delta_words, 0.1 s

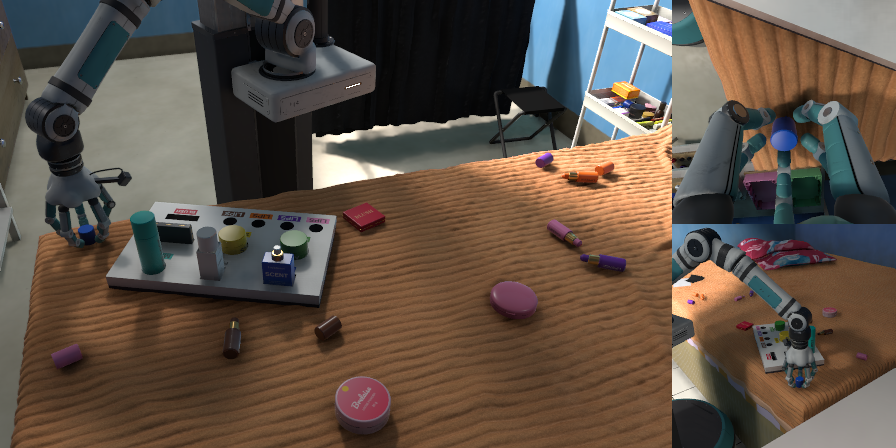R -505 728 962, 0 100 0, -70 0 -72, 45, tips 0 -30 146, 30 -10 147, 18 25 147, -18 25 147, -30 -10 146. Base. Camera 1398, 0 59 81, 100 -1 0

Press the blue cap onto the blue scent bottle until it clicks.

R close 20t500511500i488504500m493491500r507490500l511504500 B500500500
